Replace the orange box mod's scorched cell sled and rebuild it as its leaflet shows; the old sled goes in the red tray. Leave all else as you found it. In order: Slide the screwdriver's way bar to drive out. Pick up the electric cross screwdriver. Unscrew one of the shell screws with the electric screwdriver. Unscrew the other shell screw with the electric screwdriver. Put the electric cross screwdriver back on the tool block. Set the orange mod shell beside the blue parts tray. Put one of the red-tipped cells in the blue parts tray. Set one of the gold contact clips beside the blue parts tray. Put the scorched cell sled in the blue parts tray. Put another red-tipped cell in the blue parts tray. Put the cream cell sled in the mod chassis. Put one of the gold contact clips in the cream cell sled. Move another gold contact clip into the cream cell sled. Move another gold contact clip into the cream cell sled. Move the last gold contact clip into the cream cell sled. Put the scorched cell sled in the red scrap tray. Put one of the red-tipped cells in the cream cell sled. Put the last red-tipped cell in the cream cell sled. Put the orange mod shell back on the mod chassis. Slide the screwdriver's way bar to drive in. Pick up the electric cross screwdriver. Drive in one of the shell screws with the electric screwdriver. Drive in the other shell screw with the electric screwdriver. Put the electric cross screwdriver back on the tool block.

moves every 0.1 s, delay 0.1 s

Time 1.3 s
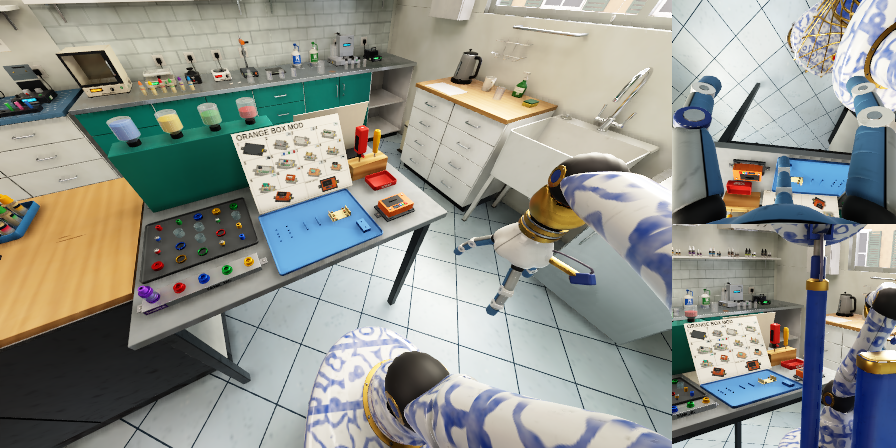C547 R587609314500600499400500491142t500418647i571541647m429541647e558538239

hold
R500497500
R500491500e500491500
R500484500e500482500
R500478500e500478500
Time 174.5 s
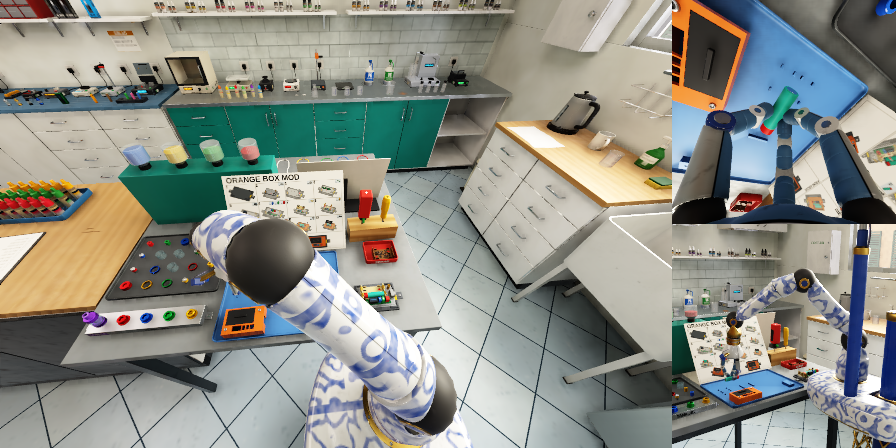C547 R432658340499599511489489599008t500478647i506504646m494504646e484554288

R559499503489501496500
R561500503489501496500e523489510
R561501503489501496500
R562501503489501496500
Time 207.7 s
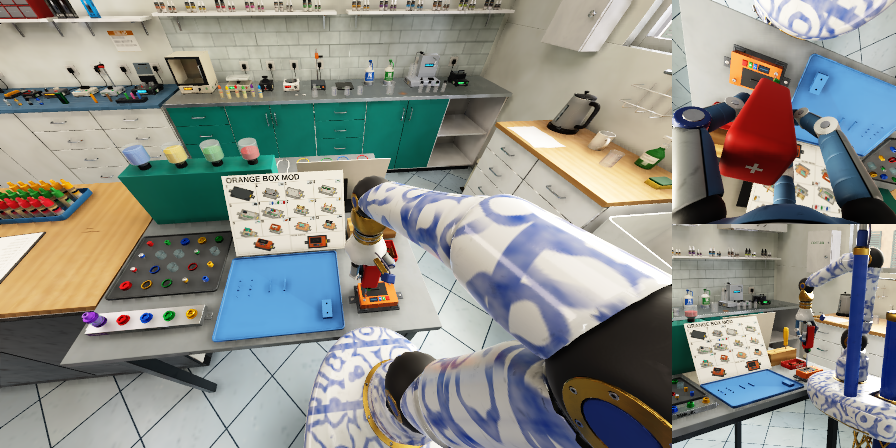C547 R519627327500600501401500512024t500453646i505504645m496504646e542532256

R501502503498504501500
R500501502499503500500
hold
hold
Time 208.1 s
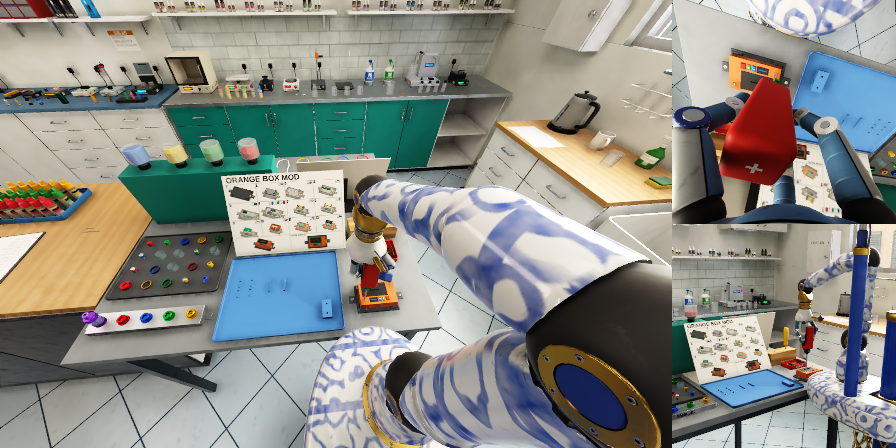C547 R519628328499600499402500517024t500453646i505504645m496504646e541532258

hold
R501501500
R501504500
R501506500
R500505500
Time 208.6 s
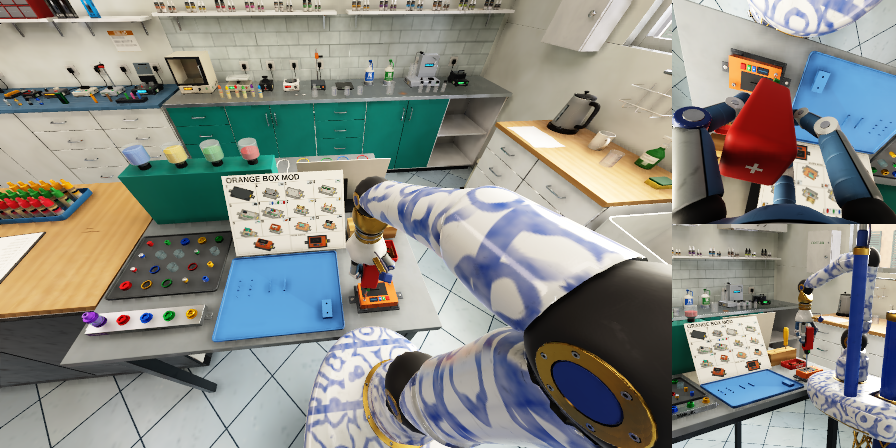C547 R519629328500600499401500517024t500453646i505504645m496504646e541531258

R500505500
R500505500
hold
hold
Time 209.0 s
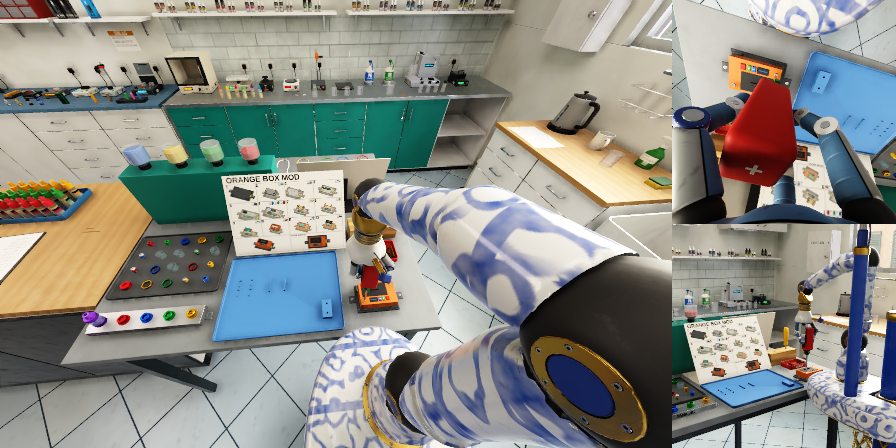C547 R519629328500600499401500517024t500453645i505504645m496505646e541531259

hold
hold
hold
hold
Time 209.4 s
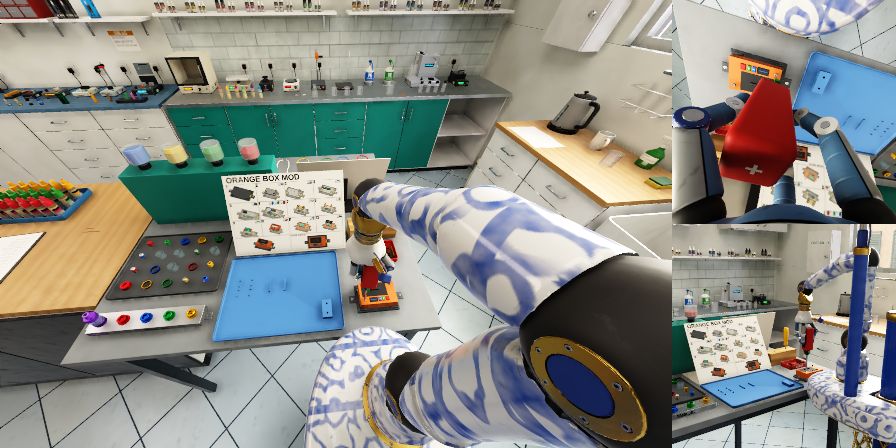C547 R519629328500600499401500517024t500453646i505504645m496505646e541531259

hold
hold
hold
hold
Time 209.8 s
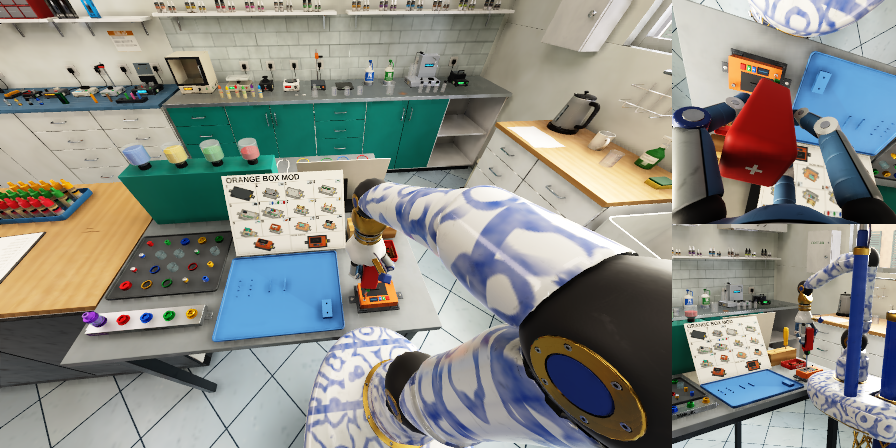C547 R519629328500600499401500517024t500453646i505504645m496505646e541531259

hold
hold
R500504500
hold
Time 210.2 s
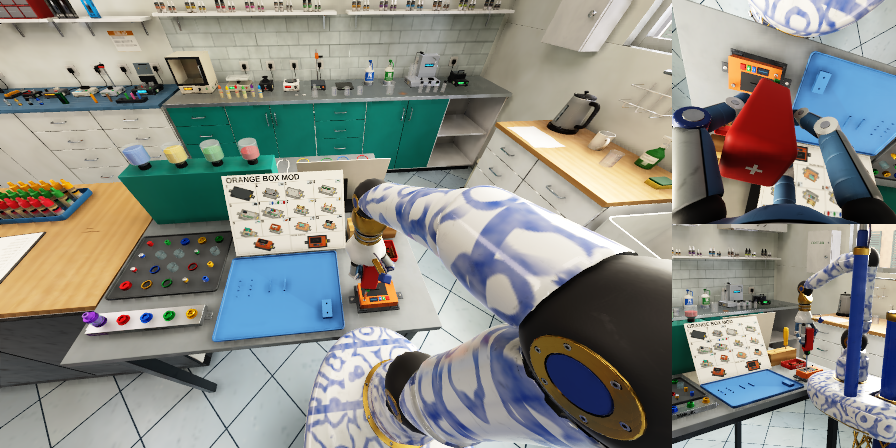C547 R519630328500600499401500517024t500453646i505504645m496505646e541531259

hold
hold
hold
R500504500
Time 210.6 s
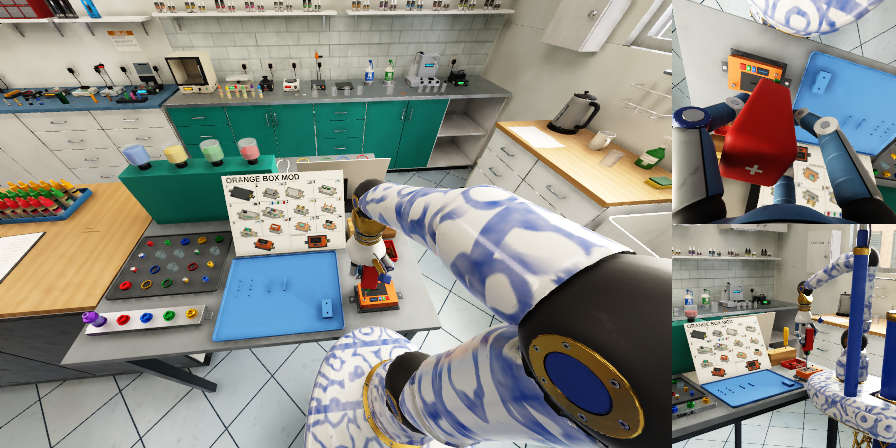C547 R519630328500600499401500517024t500453646i505504645m496505646e541531259

hold
hold
R501504499
hold
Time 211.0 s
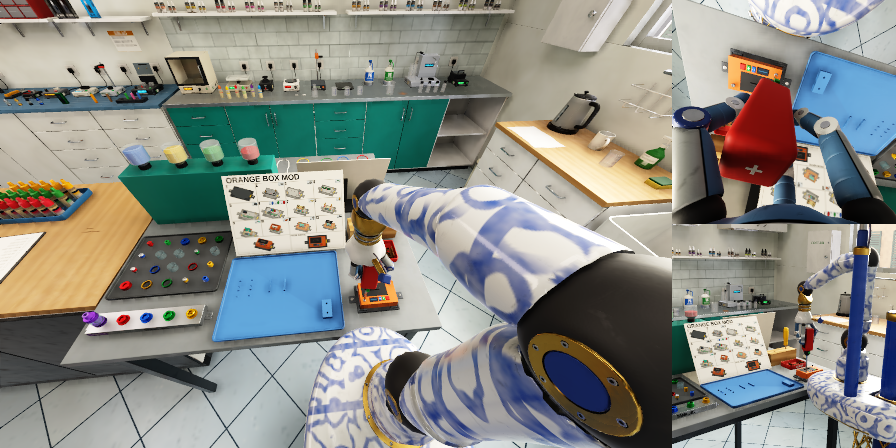C547 R519630328500600499401500517024t500453646i505504645m496505646e541531259

R500504500
R500504500
hold
hold
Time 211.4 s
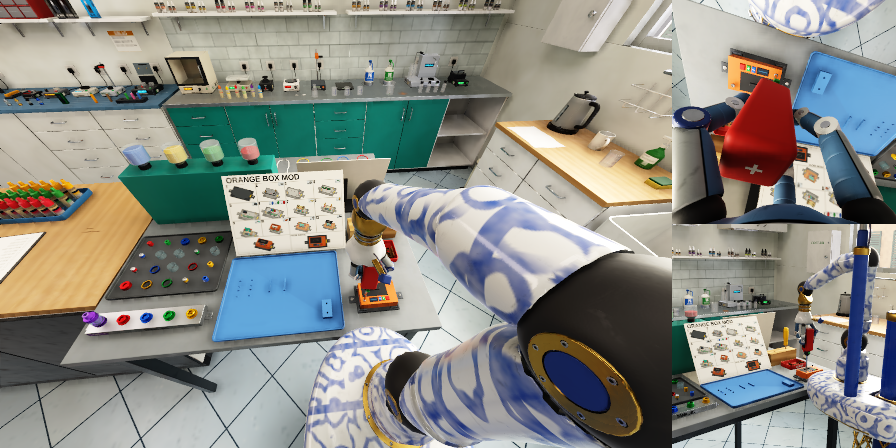C547 R519630328500600499401500517024t500453646i505504645m496505646e541531259

hold
Rm540474450
hold
hold
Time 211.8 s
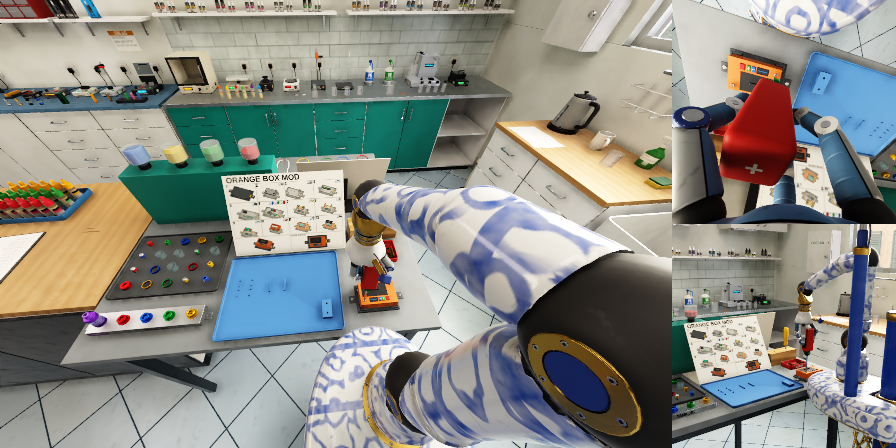C547 R519630328500600499401500516024t500453646i507503646m498505645e541531259

hold
hold
R501504499i455477449m534474453
hold
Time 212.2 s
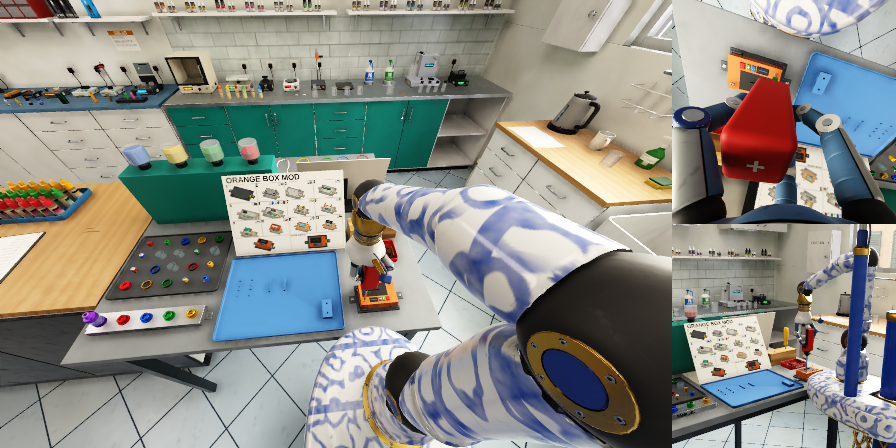C547 R519630328500600499401500515026t500453645i510503646m502505644e541531260

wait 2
R501503499500496501500
R500502498500491501500
R500500498500491500500
R500499498500494500500m536474452
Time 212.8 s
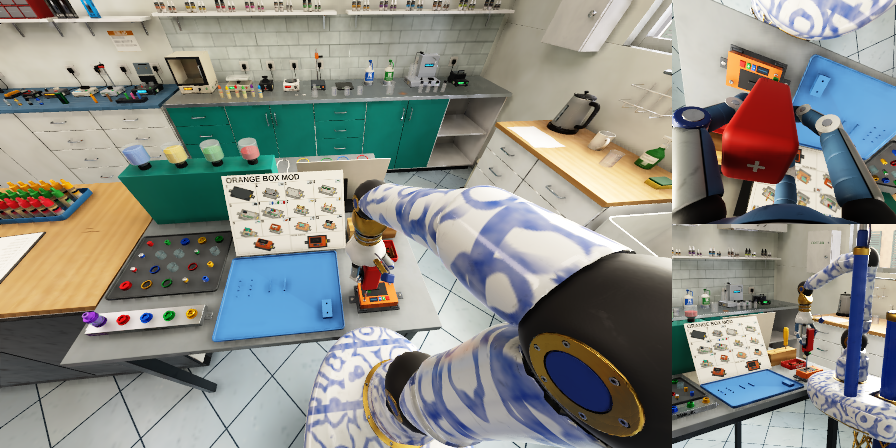C547 R519630328500600499400500506025t500453645i509503646m500505645e541531259

R500497499500497500500
R501495500
R503491502500504500500
R506488504500509500500
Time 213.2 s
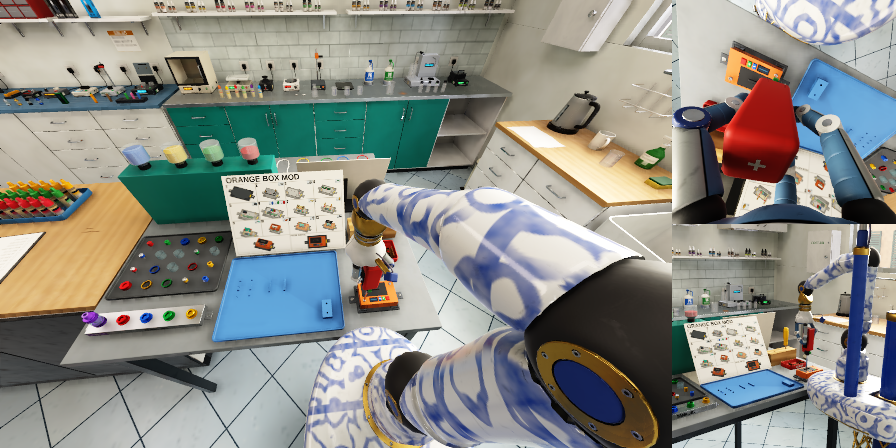C547 R519629328500600499400500502025t500453645i509503646m500505645e541532258

R512491508500517500500
R518495512500524500500
R522497516500529500500
R524497517500533500500
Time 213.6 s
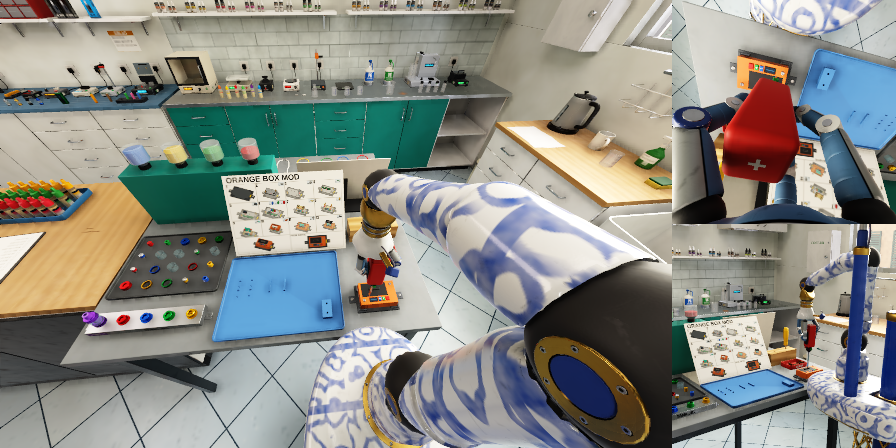C547 R524626331499600499403499526025t500453645i509503646m500505645e541531258

R524497517500534500500
R524497516500533500500
R524497516500533500500
R523497516500532500500
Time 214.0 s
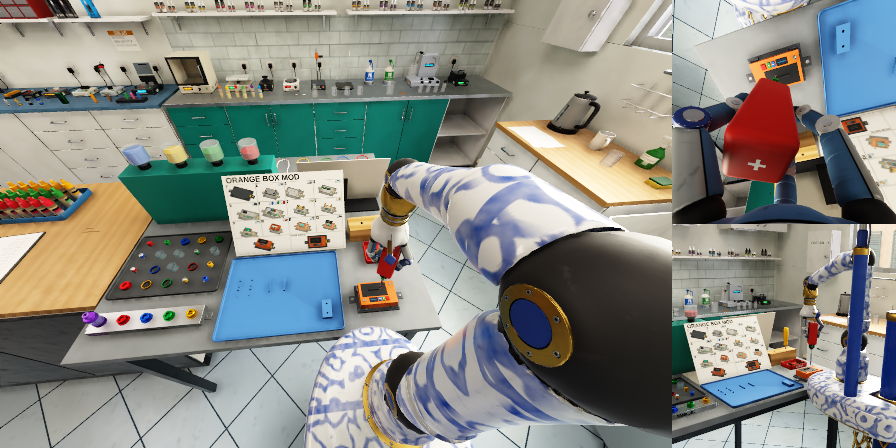C547 R536625339498600499432499574025t500453645i509503646m500505645e539531265

R521498515500530500500
R519499513500526499500
R513503509500517499500
R507506505500510500500
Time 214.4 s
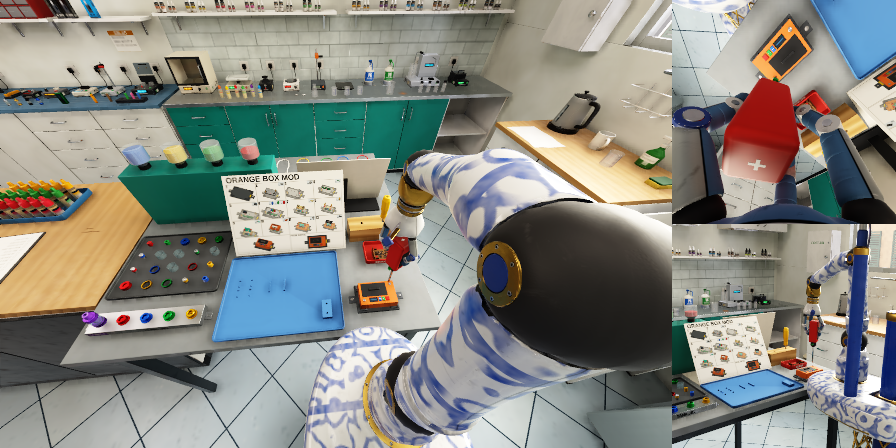C547 R545625345498600500469500595025t500453645i509503646m500505645e538531271

R503503502500505500500
R501500500
hold
hold
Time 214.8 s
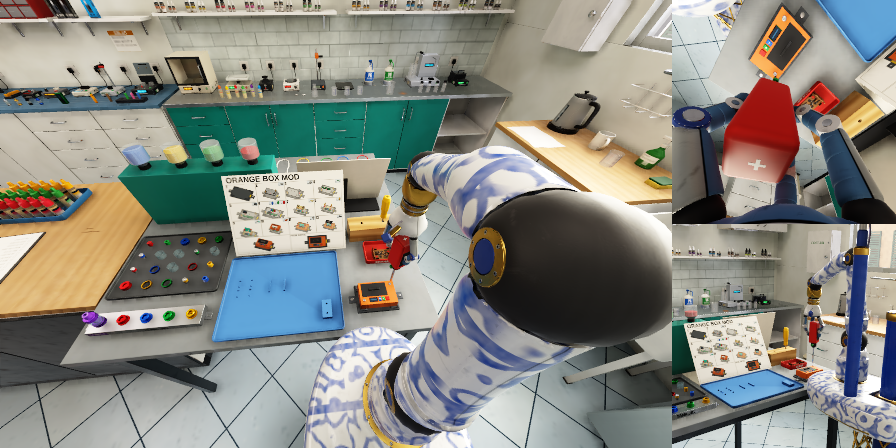C547 R546626346498600500475500597025t500453645i509503646m500505645e538531272

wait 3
R501501499499500501500
R502504499498501502500
R502503499
hold
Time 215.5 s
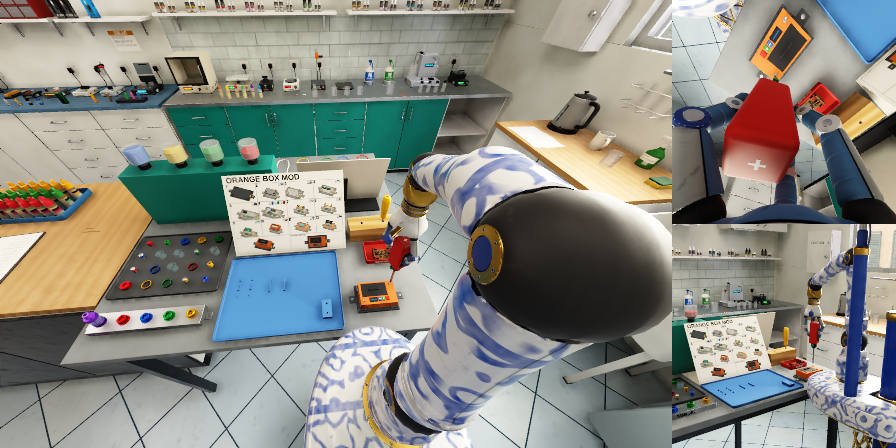C547 R546627346496600499475500597025t500453645i509503646m500505645e538532273

hold
hold
hold
R500502500
R501505500
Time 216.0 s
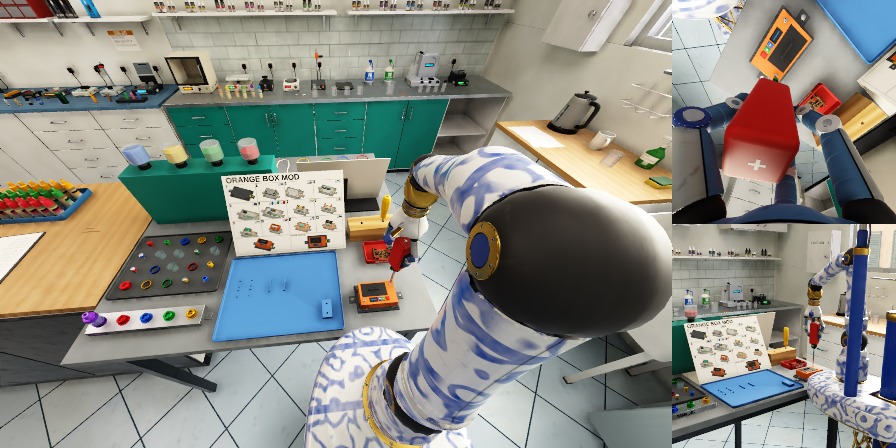C547 R546627346496600498476501597025t500453645i509503646m500505645e538532273

R501506501
R500505500
hold
hold
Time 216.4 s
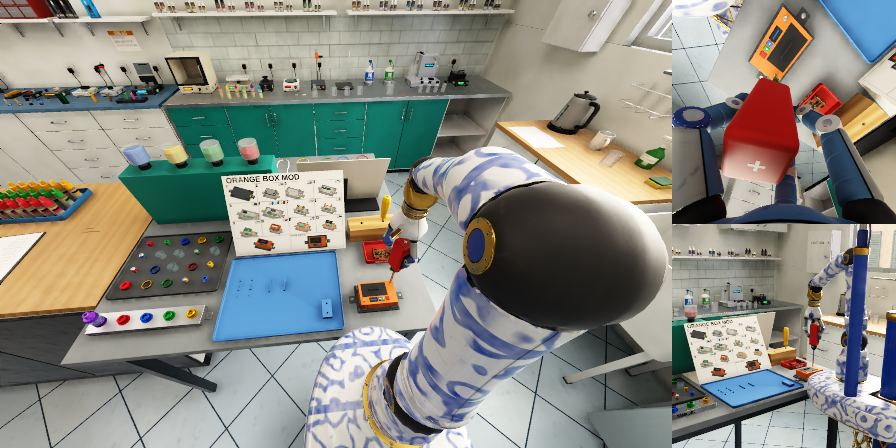C547 R547629346496600499476500597025t500453645i509503646m500505645e538532274

hold
hold
hold
hold
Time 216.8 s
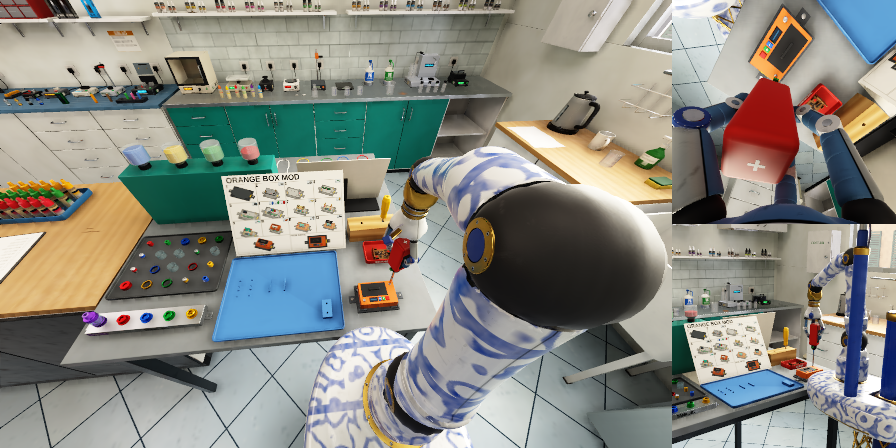C547 R546629346496600498476501597025t500453645i509503646m500505645e538532275

R500504500
hold
hold
R501505499
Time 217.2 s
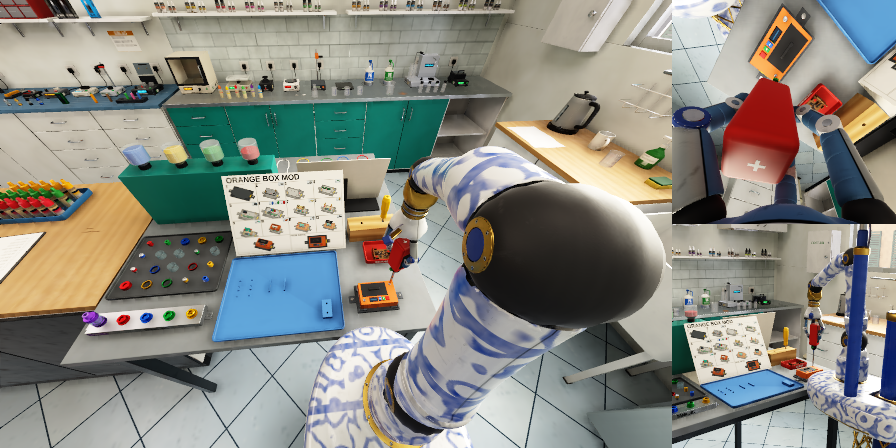C547 R546629346496600498476501597025t500453645i509503646m500505645e538532275

hold
R500504499
hold
R500504500
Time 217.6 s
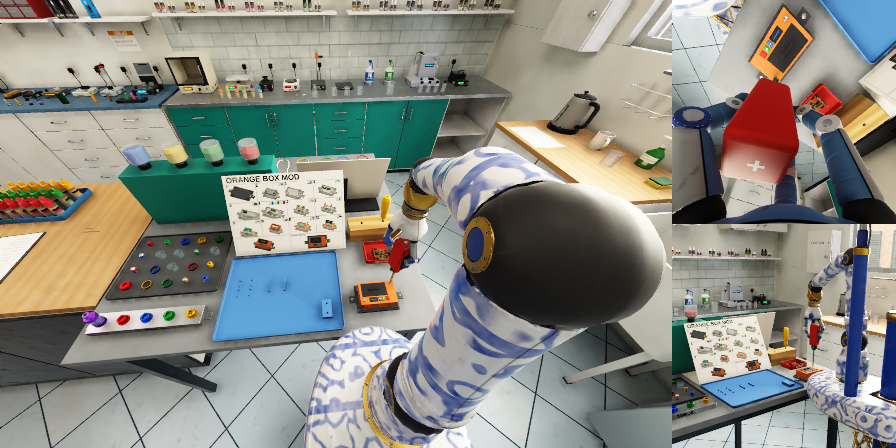C547 R547629346496600498476501597025t500453645i509503646m500505645e538532275

hold
hold
R500504499
R500505499
